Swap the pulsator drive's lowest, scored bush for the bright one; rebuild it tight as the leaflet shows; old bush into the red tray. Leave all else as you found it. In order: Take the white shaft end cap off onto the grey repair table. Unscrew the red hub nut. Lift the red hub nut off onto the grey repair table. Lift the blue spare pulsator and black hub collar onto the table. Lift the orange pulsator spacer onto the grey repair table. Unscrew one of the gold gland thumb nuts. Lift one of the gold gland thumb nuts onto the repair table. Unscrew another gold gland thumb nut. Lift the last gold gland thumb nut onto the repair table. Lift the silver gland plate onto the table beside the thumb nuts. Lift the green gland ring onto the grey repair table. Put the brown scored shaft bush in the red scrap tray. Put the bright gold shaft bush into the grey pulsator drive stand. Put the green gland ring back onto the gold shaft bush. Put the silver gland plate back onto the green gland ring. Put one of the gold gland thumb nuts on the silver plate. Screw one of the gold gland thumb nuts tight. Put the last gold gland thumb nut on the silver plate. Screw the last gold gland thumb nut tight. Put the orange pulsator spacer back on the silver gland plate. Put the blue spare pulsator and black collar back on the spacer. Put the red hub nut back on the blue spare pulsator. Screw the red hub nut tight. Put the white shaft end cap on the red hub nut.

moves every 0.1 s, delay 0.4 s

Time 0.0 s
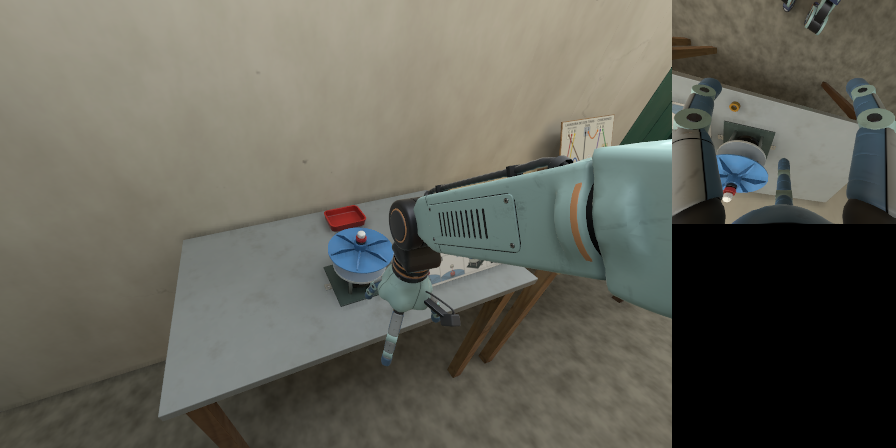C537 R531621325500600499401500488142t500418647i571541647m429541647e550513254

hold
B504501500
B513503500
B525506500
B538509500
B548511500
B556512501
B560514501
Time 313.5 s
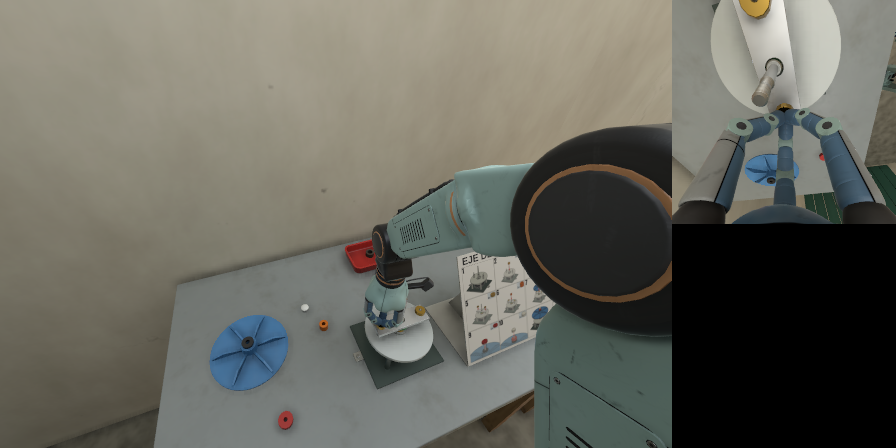C537 R528644341500600500472500404000t500493646i508504647m495505647e543522279

R500507500500562500500t500507497i492496496m507494496
R500507500500562501500
R499507500499561501500t500507497
R499507500499561501500m507494496
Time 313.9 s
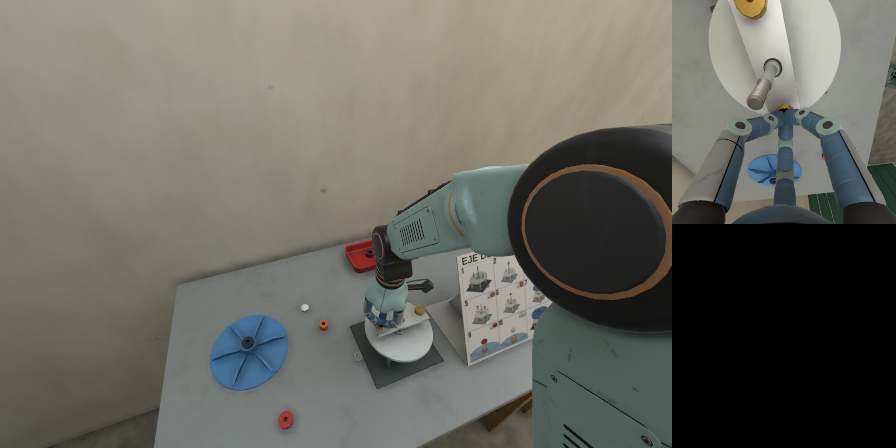C537 R528645341499600500449500414000t500493646i508503646m496505646e543522280

R499507500500561501500t500508497
R499507500500562501500m508493496
R498507500500561501500
R498508500500561501500
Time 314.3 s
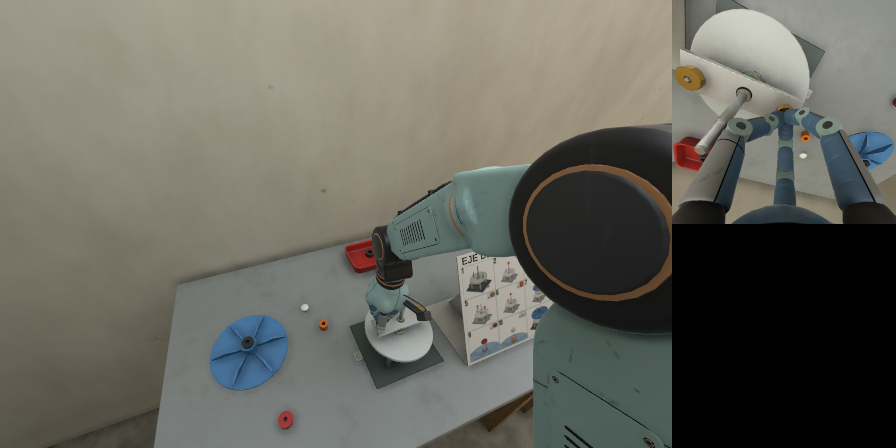C537 R528645341500600500401500487000t500493646i508503646m496505646e543522280

R498508500500562501500
R498508501500561501500
R498508501500561501500
R498508501500561501500
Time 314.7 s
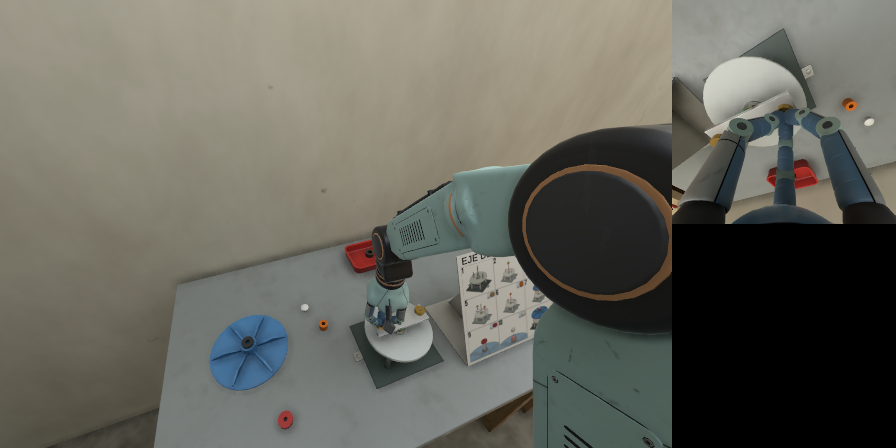C537 R528645341500600500428500569000t500493647i508503646m496505647e543522279

R498508500500561501500
R499508500500562501500i491496496
R499508500500561501500
R498508499500562501500
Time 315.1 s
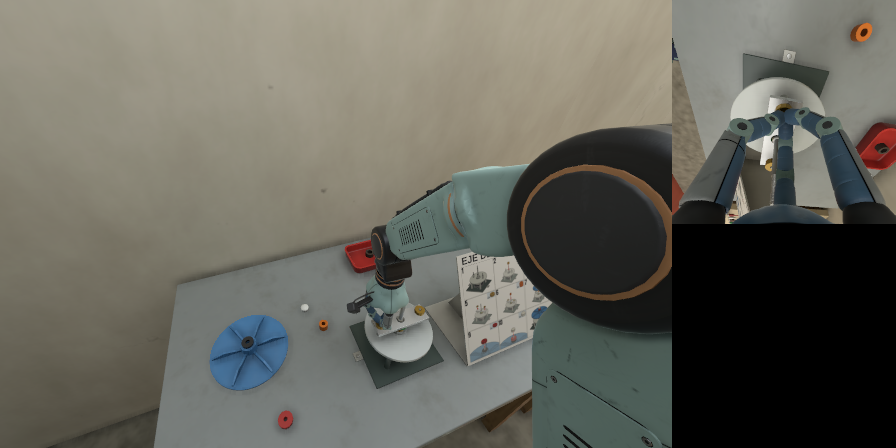C537 R528645341501600500510500600000t500494647i508503646m496505647e543522280

R498508499500561501500
R499508499500562501500
R499508499500561501500t500507497
R499508499500562501500
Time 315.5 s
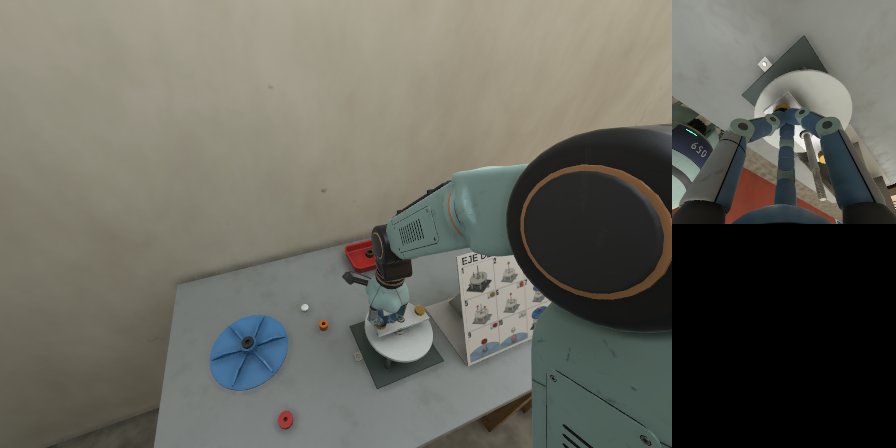C537 R528645341500600500584500554000t500495646i509503647m497506647e543522280

R499507499499561501500
R499507499499558501500
R499503499499536500500
R499499498499514500500
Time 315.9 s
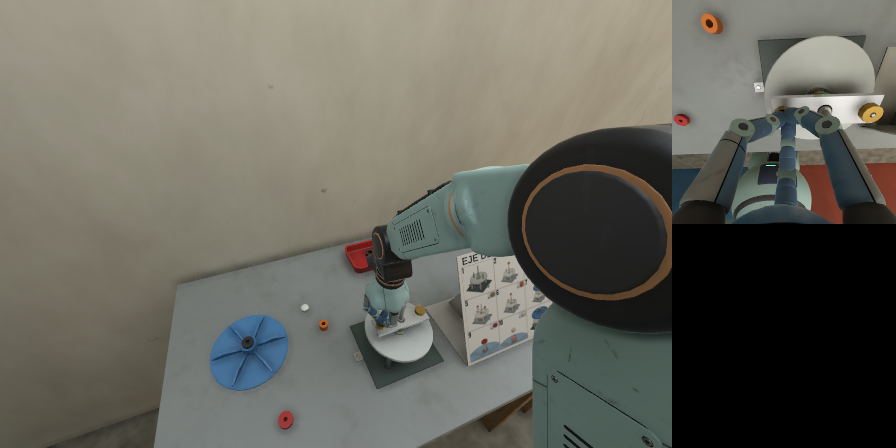C537 R528645341500600501595500468000t500495646i509502647m499508646e543522279

R499498499
hold
hold
hold
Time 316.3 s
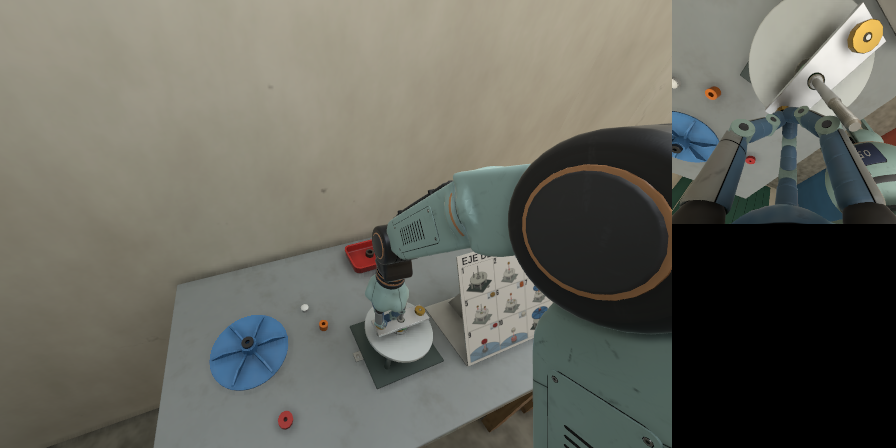C537 R528645341500600500548500412000t500495647i509502647m500508646e543522279

R500491500t500505497i493499496m504494496
R500480500t500494499i502504498m494500499
R500472500500499500500t500482500i511510500m483506500
R498469500500497500500t500479500i515511500m479508500
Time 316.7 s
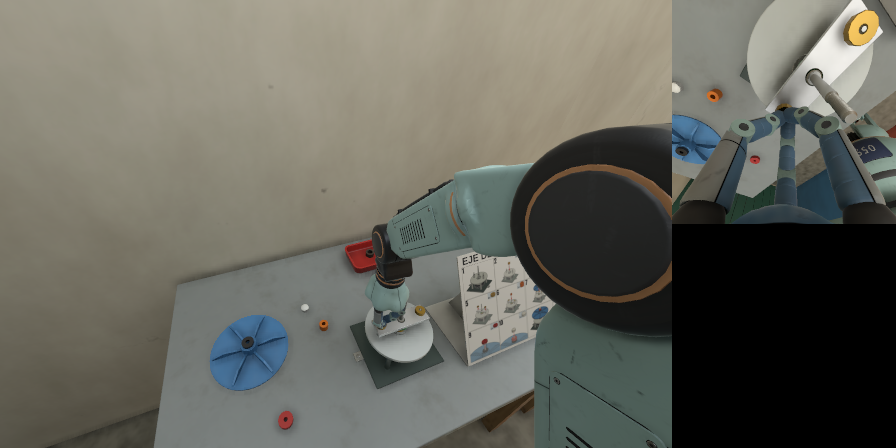C537 R528644340500600500545500411000t500494647i509502647m498507647e544522279

R494477502500491500500m483507501
R490488505500483499500
R485501508500475499500m496501500
R480510510500469500500i501501500
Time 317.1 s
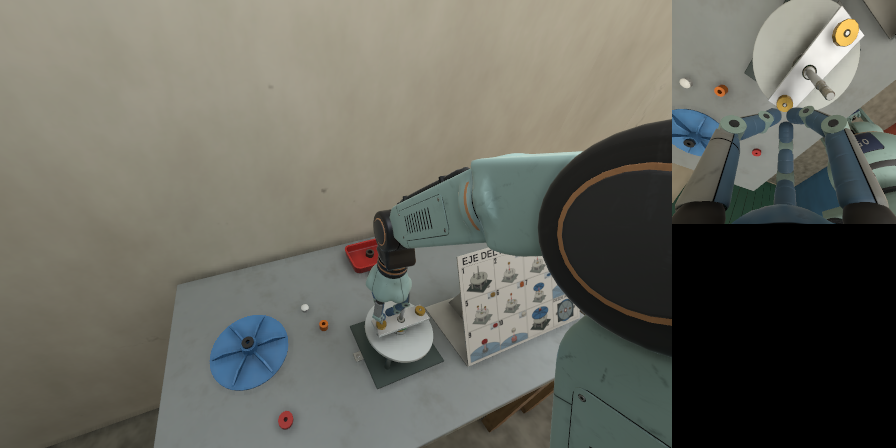C537 R528635341500600500546500411015t500483647i514508646m489509646e545520274

R476518511499464500500
R474522512500459500500
R473524513500457500500
R473524513500457500500
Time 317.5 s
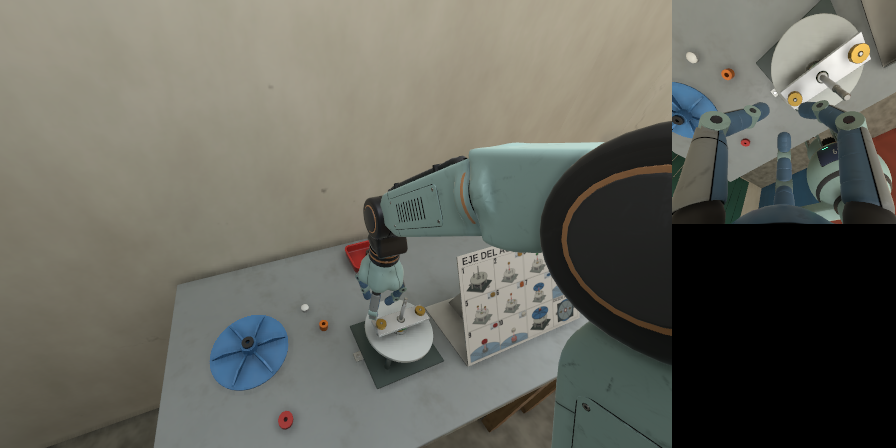C537 R522631343500600500570500429039t500472647i524514646m476514647e544519273

R473523513500457500500
R473523513500457501500
R473524513500456501500
R473525512501457500500
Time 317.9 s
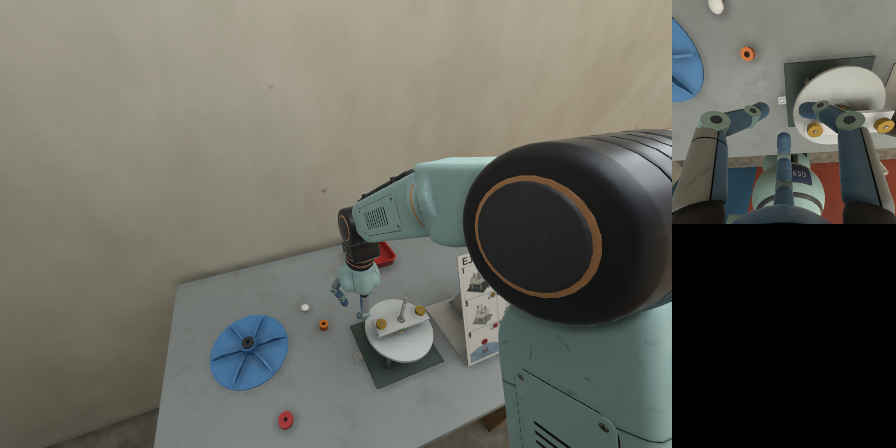C537 R511640348501600499598499482040t500472647i524514646m476514647e538525282

R475529511501461500500
R478533510500465501500
R486533507500476501500
R493530504501488500500
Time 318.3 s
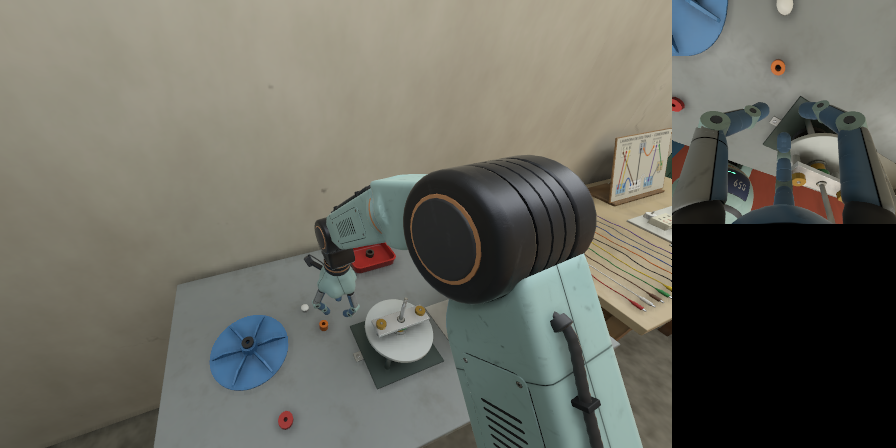C537 R499651354500600499589500546040t500472647i524514646m476514647e531533292

R497521501501496500500
R499513500
R500506500
R501503500
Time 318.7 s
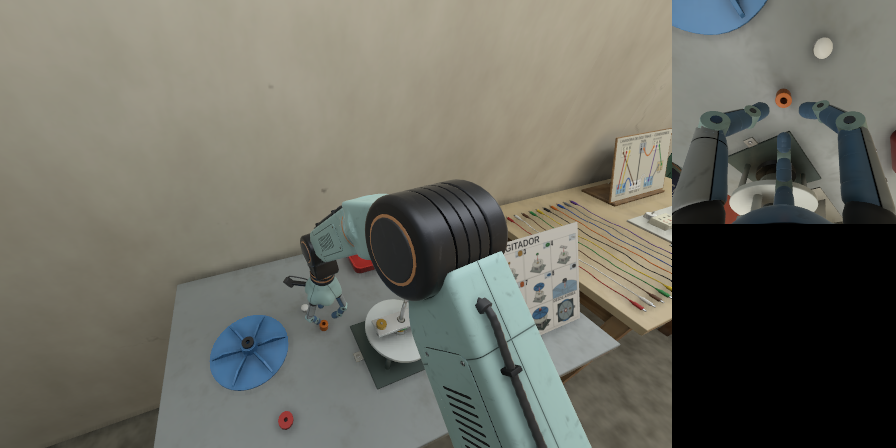C537 R491665357500600499561500579040t500472647i524514646m476514647e524543300

hold
hold
hold
R500510499
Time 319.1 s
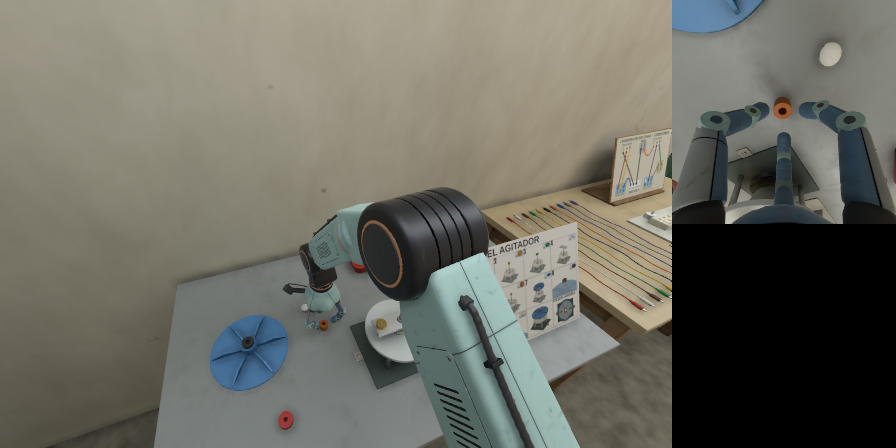C537 R491670358500600500559500580040t500472647i524514646m476514647e522547303

R499518499
R500518500
R500513501
R500507500
R500503500
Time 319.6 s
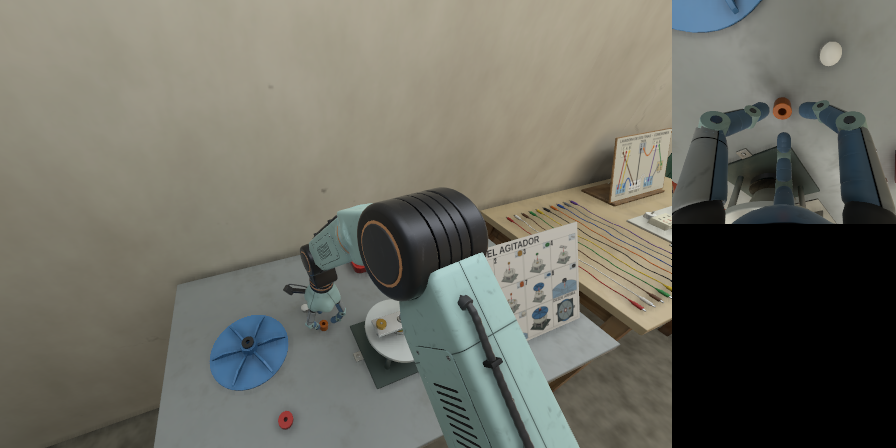C537 R491671358500600500560500580040t500472647i524514646m476514647e521547303

hold
hold
hold
Rt500505500i496498500m504498500
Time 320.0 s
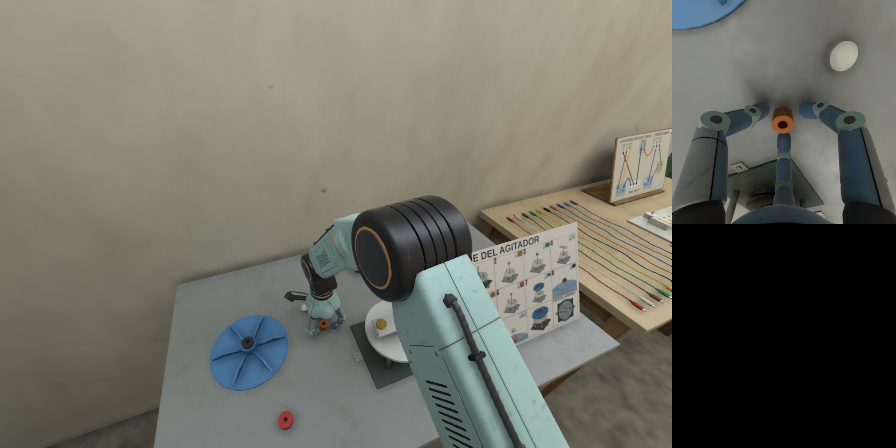C537 R491677357500600500560500580040t500472647i524514646m476514647e520551305

hold
Rt500505500i496498500m504498500
Rt500505500i496498500m504497500
Rt500505500i496498500m504497500
Rt500505500i496498500m504497500
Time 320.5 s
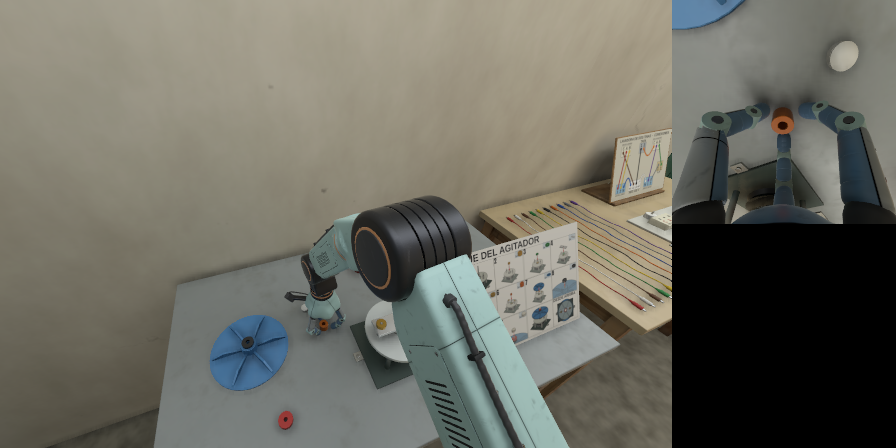C537 R491677357500600500560500580036t500475647i523513646m478513647e520551306

Rt500505500i496498500m505498500
Rt500501500i496497500m501500500
Rt500508496i490494495m510494495
Rt500516491i480488488m520488487
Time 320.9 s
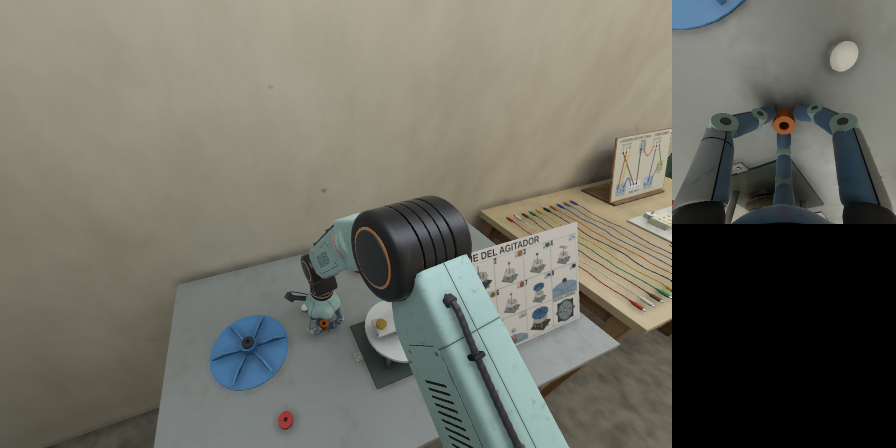C537 R491677357500600500560500580025t500481647i518511646m482510647e520551306

Rt500520489i477487484m524486484
Rt500515492i482489488m519489488
R500498500m519489489
R500494500t500515492i481489488
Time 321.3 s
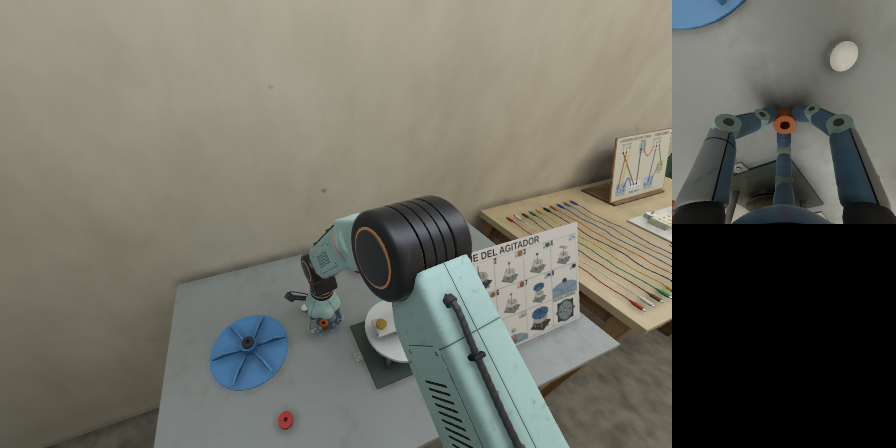C537 R491677357500600500560500580020t500483647i516510647m484509647e520551306

R500492499t500516492i480488488m520489488
R500493499m520488488
Ri479488487m521488487
R500499500t500517491i479487487
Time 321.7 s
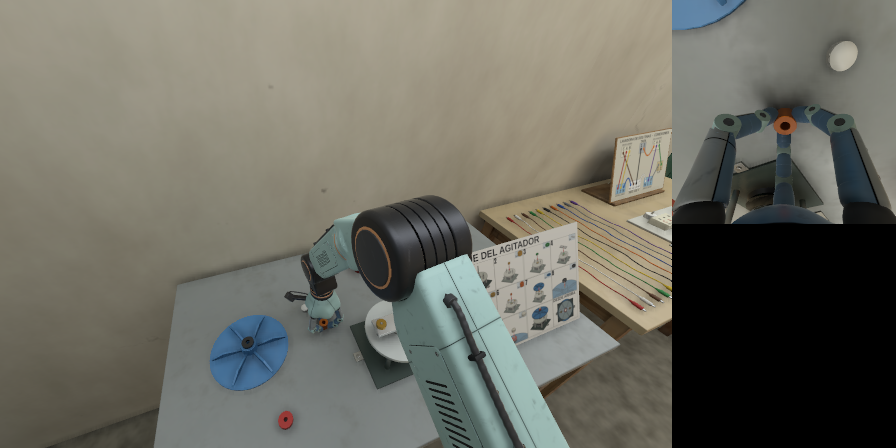C537 R491677357500600500560500580019t500484646i516510646m485509646e520551305

hold
Ri478487486m522487486
Rt500518490
R500495500
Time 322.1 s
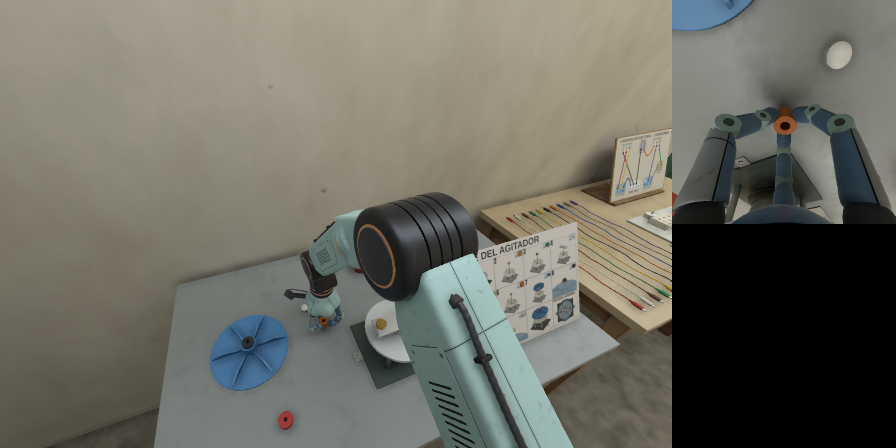C537 R491674357500600500560500580019t500484646i516510646m485509646e521549304

R501484500500499500500t500517491i479487487m521488487
R503471499500496500500
R508460498500491500500
R515455497500483500500
R523454495499474500500
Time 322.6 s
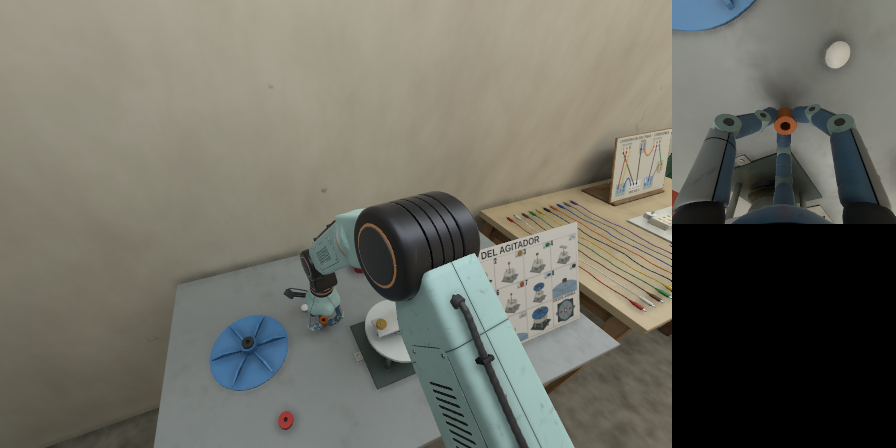C537 R491673357500600500559500580019t500484646i516510646m485509646e521549304

R530457493499466499500
R535461492500459499500
R538465491500456499500t500516492i480488488m520488488
R540466490499454499500
